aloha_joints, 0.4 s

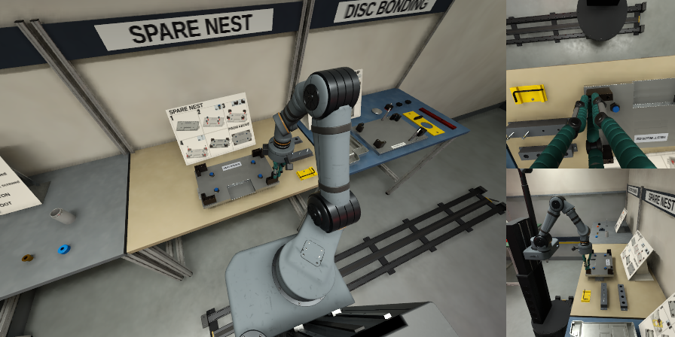R joints 49 -53 24 124 -9 36 -48, 464 -101 106, 0 0 -100, -67 74 0, 9. Torso joints 817. Base. Head -17 52. Camera 12 147 785, 59 -18 -78, -29 -96 0
[0.863, -0.924, 0.426, 2.169, -0.161, 0.631, -0.838, 0.07, 0.817, 0.000, 0.000, 0.000, -0.291, 0.901]

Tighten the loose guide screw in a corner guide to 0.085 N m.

[0.784, -0.817, 0.400, 2.213, -0.154, 0.609, 0.025, 0.00, 0.817, 0.000, 0.000, 0.000, -0.291, 0.901]
